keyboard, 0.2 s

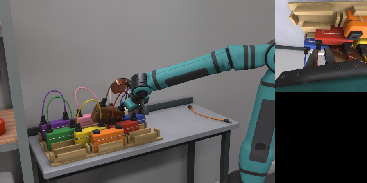R -36 500 1414, -19 76 62, -80 25 -55, 29. Base. Camera 645, -1 27 96, 100 3 0

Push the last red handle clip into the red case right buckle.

> a5 r5 s2 k1 l4
